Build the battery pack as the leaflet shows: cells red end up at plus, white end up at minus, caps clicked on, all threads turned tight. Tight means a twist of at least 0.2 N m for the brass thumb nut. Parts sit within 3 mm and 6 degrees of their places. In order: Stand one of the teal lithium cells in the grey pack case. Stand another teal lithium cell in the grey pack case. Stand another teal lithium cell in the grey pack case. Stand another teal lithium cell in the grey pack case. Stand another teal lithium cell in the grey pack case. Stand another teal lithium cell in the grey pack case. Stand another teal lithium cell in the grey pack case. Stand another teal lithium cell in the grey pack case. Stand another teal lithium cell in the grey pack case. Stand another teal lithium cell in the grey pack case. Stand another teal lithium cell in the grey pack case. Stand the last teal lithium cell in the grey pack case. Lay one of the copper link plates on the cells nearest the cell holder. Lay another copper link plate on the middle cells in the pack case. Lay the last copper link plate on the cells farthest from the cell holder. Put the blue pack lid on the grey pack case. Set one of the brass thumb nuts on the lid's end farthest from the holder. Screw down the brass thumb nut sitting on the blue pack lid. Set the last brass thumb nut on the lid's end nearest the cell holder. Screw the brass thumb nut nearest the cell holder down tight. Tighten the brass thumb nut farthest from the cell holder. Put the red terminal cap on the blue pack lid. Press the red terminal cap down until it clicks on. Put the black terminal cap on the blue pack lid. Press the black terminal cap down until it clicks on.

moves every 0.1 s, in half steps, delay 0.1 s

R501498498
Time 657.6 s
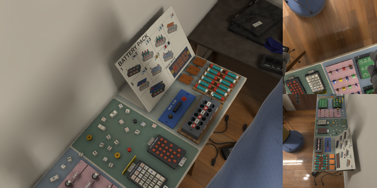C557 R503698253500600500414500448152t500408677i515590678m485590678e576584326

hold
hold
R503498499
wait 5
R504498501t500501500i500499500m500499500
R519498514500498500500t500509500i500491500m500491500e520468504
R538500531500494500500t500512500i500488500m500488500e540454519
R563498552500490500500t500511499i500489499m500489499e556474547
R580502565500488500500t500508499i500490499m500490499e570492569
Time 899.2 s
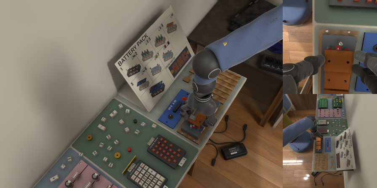C557 R538749377504600497420505560054t500479679i515555678m485556678e629621409

R499502496
R499502496
R499502497
R499502497
R499502497
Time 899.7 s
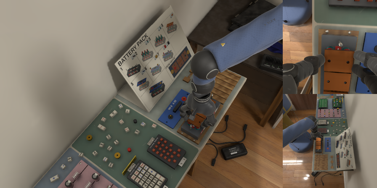C557 R538750376504600497420505560054t500479679i515555678m485556678e628622409

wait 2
R499496497
Rt500496499i500507500m500507500
Ri500508500m500508500
Ri500508500m500508500
Rt500495499m500504500
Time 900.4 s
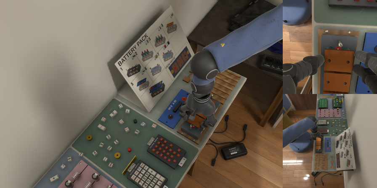C557 R538750377504600497420505560061t500476678i515560678m485560678e628622409

Rt500498499i500501500m500501500
Rt500500499i500499500m500499500
Rt500502499
Rt500502500
Rt500502500
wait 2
R499478497
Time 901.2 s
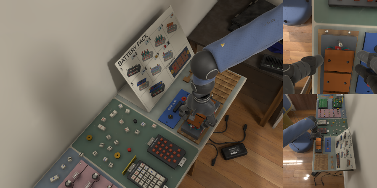C557 R538750377504600497420505560065t500476677i515563678m485563678e628622409

R499458497
R499448497
R501454496e508470496
R499472496
hold
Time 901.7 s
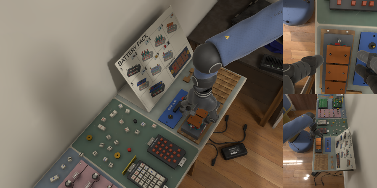C557 R538740376504600497420505560065t500476677i515563678m485563678e630615408

R498498499
hold
R499498497500498500500t500487497i500496500m500495500
R496498501500484500500t500486490i500488500m500487500
R492498506500468500500t500491484i500488500
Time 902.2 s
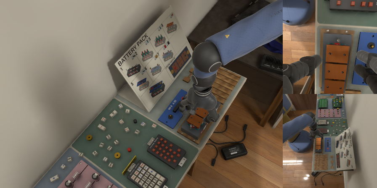C557 R538740377504600497418505558069t500470675i515561678m485561678e630614408

R488500513500450500500t500499485i500488500m500488499
R486502517502436501500t500504491i500488493m500488492e484488497
R485502520502430501500i500488488m500488488e483480495
R483500522501428503500t500502499i500487483m500487484e485484495
R483502520499426502500i500489488m500489489e487486496
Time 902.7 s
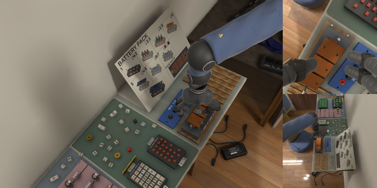C557 R534741382504600500400504499046t500468659i515537666m485537666e625610407

R483502520500426500500i500490494m500489494e485484495
R483502520502426501500t500501500i500490498m500491498e487488496
R483500520501428503500t500502501i500489500m500490500e490488497
R485500520499428502500t500505501i500495500m500495500e490488497
R485502520500426500500t500506500i500495500m500495500e487488496
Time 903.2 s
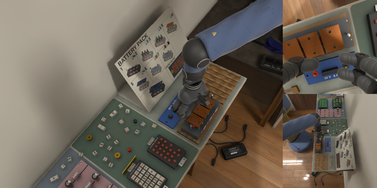C557 R530742389503600501424503435029t500471659i515522660m485523660e621605405

R483502520499426502500i500498500e487486494
R483500522499426502500t500503500m500498500e487486494
R483500520499428502500t500504500e487486494
R485502520500428500500t500500499i500498500m500499500
R483500522502426501500t500502498i500497499m500497499
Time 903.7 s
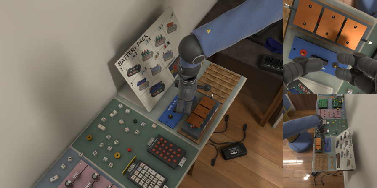C557 R525743395501600501485501401021t500477659i515520660m485520660e616601403

R483500520499426502500t500501500i500499500m500499500
R483500520499428502500t500502501i500501500m500501500e482484492
R485502520500428500500e477490493
R483500520500426500500e489512501
R483504520500428500500e491518503
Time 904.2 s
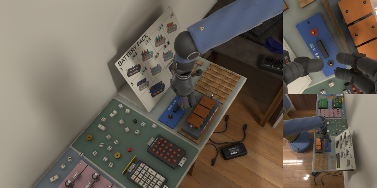C557 R521744401500600500553500415019t500478659i515520660m485520660e612598402

R486510519500440500500
R490518512500452500500e486524504
R494526506502470501500e498548512
R497528501502488501500e503544511
R499518497e498526506
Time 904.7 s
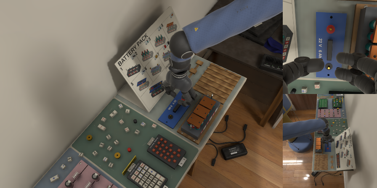C557 R518750405500600500580500440019t500478659i515520660m485520660e610605403

R499504497
hold
hold
R499522497
R499548497
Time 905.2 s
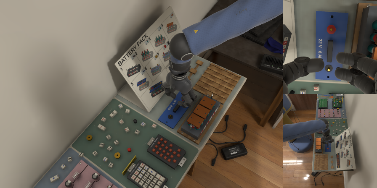C557 R518753405500600500580500440019t500478659i515520660m485520660e610607403

R501564498
R501564498
R501550498
R499532497
R499516496
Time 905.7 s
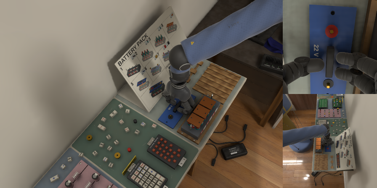C557 R518768405500600500580500440019t500478659i515520660m485520660e607618405

hold
hold
Rt500504500i500496500m500496500
Rt500505500i500495500m500495500
Ri500495500
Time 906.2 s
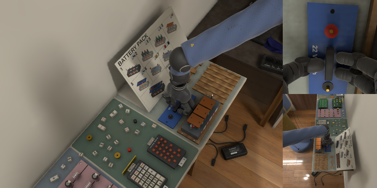C557 R518769405500600500580500440014t500481659i515517660m485517660e607618405

Rt500499500i500495500m500495500
Rt500501499i500498499m500499500
Rt500506496i500496497m500496497
Rt500511494i500493496m500494496
Rt500511493i500492495m500492495
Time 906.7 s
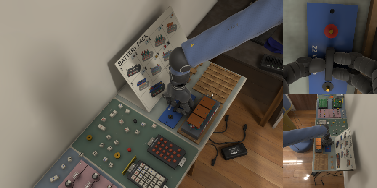C557 R518769405500600500580500440010t500483658i515515660m485515659e607619405

R499492497t500511494i500491496m500491496
R499470497e497484497
R499446497t500510495e506462496
R499428497
R499418496
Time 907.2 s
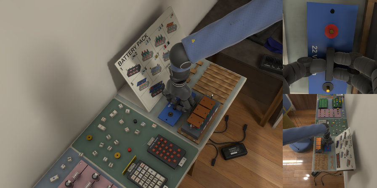C557 R518762405500600500580500440009t500484658i515514660m485515659e608614404

R499418497
R501428498501502498500
R501448496498510499500
R504468495498520499500
R509486492498534499500e511504504
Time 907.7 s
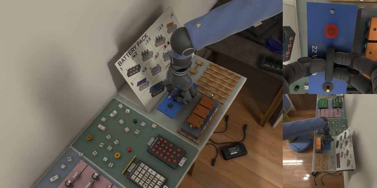C557 R519743404500600500575500434009t500484658i515514660m485515659e613602403

R512492489500550500500e513514506
R517496487500562500500e524522510
R519498485498570499500e528526511
R519498485498572499500
R517496487498572499500
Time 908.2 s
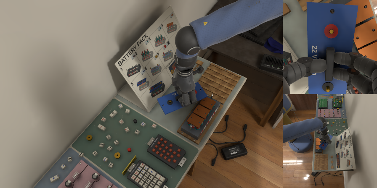C557 R523743402500600499533500405009t500484658i515514660m485515659e619605405

R519496485498574499500
R520496483500574500500e529528509
R519496485500572500500e529520507
R518496485498572499500e529520507
R519498485498572499500e527524507
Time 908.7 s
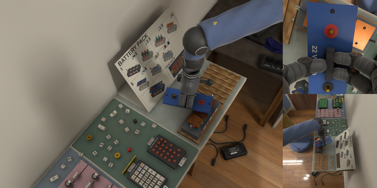C557 R529742398499600499464499407009t500484658i515514660m485515659e627611407

R519498485500574500500e527528507
R518496485500574500500e527526507
R519496485497572501500e526524504
R518496485497572501500e526522504
R519496485500574500500e524522504
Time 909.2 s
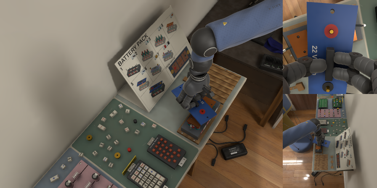C557 R534742395498600500412498452009t500484658i515514660m485515659e635617409

R519496485500574500500e520516502
R518498483500572500500e515484499
R517494487500566500500e511478497
R514494488500560500500e513498500
R514496490500554500500e520508502
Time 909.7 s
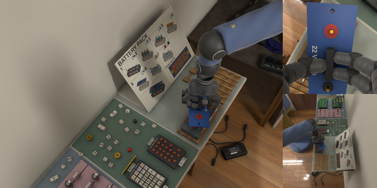C557 R540742392498600501401497517009t500484658i515514660m485515659e639617409

R514498490500548500500e518512502
R511496491500542500500e512516502
R507496492500538500500e512510502
R504504493500526500500
R504510493500514500500
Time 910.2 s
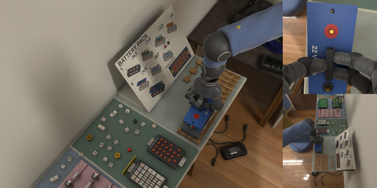C557 R543742390498600502418497557009t500484658i515514660m485515659e643619409

R501504496
hold
Rt500510496i500490495m500491495
hold
hold
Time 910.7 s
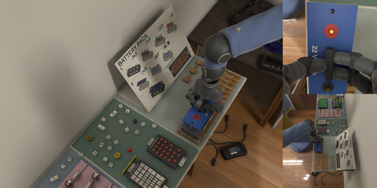C557 R543743390498600502419497559009t500484658i515514660m485515659e643620409

R496500494500502500500
R494504494
hold
hold
hold
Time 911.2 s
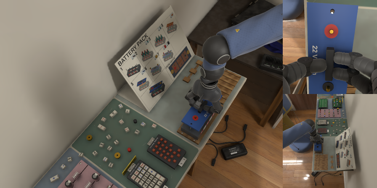C557 R543744390498600502420497560009t500484658i515514660m485515659e642621409

R499498497499500497500
R498500499497500495500
R498502499
R499502497
R501504496
R501504496
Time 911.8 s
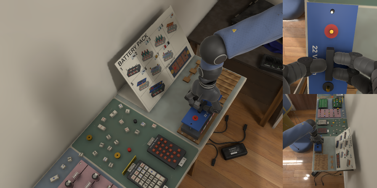C557 R543746390500600501420499560009t500484658i515514660m485515659e641622409

R499502497
hold
hold
hold
R499502497
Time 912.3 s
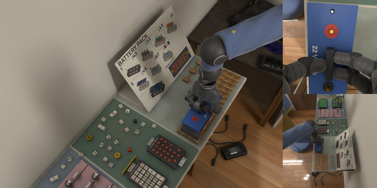C557 R543747390500600501420499560009t500484658i515514660m485515659e640622410

R499510497
R499512497
R499508497
R501506496
hold
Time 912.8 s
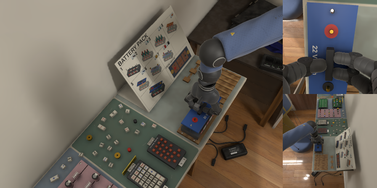C557 R543749390500600501420499560009t500484658i515514660m485515659e640624410

R499500497
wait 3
Rt500505498i500495498m500495498
Rt500500499i500499500m500499500
Rt500498500i500501500m500501500
Rt500498500i500503500m500503500
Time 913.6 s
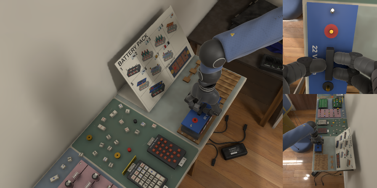C557 R543750390500600501420499560011t500482659i515515660m485515660e640625410

Rt500497500i500504500m500504500
Rt500492501i500509500m500508500
Rt500492500i500508500m500508500
hold
Ri500503500
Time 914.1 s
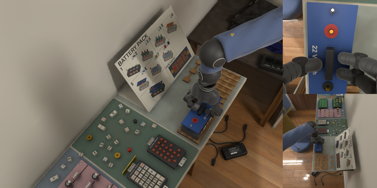C557 R543750390500600501420499560029t500473659i515524660m485524660e640625410

hold
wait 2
R499484497
R499460497e509474499
R493450496500494500500e505464497
R482456492500482500500e487462496
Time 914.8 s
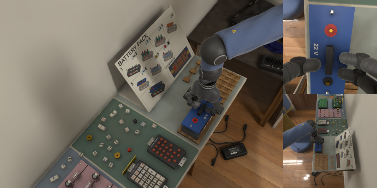C557 R542744390500600501419499558031t500472659i515526660m485525660e640620409

R466474489500468500500e468468496
R454496487501456503500e458480495
R444510484501446503500
R440510483501440503500
R437504482501436504500
